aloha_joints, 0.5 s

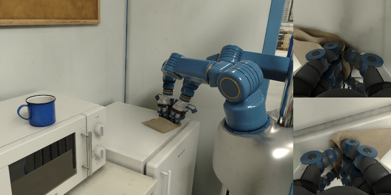R joints -56 97 -56 69 -101 -53 50, 506 181 880, 4 27 -96, -50 84 21, 0, tips 0 -13 113, 16 6 117, -15 4 118. L joints 21 82 38 50 112 -79 -38, 582 221 878, -20 12 -97, 46 -86 -21, 0, tips 0 14 114, 14 -7 117, -16 -6 119. Torso joints 286. Camera -715 722 1426, 91 -27 -31, -27 -96 5
[0.360, 1.427, 0.655, 0.878, 1.948, -1.377, -0.659, 0.00, 0.000, 0.014, 0.114, 0.014, -0.007, 0.117, -0.016, -0.006, 0.119, -0.983, 1.686, -0.986, 1.203, -1.760, -0.927, 0.869, 0.00, 0.000, -0.013, 0.113, 0.016, 0.006, 0.117, -0.015, 0.004, 0.118, 0.286]

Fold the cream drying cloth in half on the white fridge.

[0.376, 1.382, 0.662, 0.930, 1.954, -1.385, -0.645, 0.00, 0.000, 0.001, 0.106, 0.015, 0.003, 0.110, -0.016, 0.006, 0.111, -1.009, 1.658, -0.994, 1.230, -1.774, -0.943, 0.882, 0.00, 0.000, -0.004, 0.106, 0.016, -0.003, 0.111, -0.015, -0.006, 0.111, 0.286]
